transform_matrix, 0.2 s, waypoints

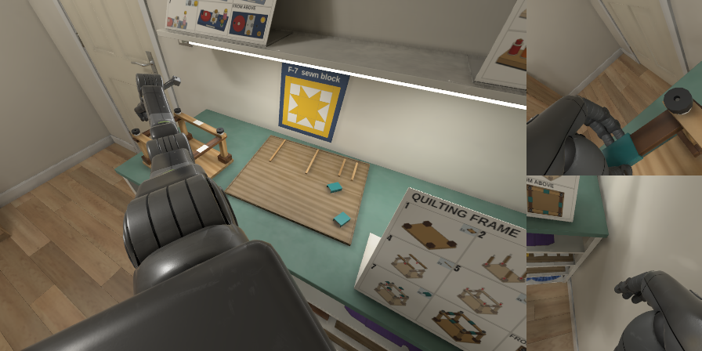R 277 -376 204, -25 4 -97, 95 -16 -26, 96, tips 15 -12 123, 21 106 124, 4 106 125, -13 107 122, -28 104 102. L 7 933 143, 3 3 -100, 39 -92 -2, 27, tips 15 -22 125, 24 -64 125, 6 -63 125, -10 -43 56, -22 -41 51. Base. Head 62 46. Camera 28 73 618, 32 61 -72, 88 -47 0
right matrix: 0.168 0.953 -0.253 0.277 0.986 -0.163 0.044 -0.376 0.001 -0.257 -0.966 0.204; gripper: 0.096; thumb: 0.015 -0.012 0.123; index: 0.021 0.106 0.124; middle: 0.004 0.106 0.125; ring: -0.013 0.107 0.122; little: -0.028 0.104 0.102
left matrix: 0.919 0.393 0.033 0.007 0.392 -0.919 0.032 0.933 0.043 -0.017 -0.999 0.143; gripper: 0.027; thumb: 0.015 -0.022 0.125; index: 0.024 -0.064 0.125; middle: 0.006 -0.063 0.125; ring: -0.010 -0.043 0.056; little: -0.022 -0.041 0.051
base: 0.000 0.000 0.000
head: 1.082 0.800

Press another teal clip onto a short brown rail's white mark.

right matrix: 0.168 0.953 -0.253 0.277 0.986 -0.163 0.043 -0.375 0.000 -0.256 -0.967 0.204
left matrix: 0.919 0.392 0.035 0.007 0.391 -0.920 0.027 0.932 0.042 -0.011 -0.999 0.142; gripper: 0.013; thumb: 0.015 -0.021 0.125; index: 0.024 -0.063 0.125; middle: 0.006 -0.062 0.125; little: -0.021 -0.041 0.052
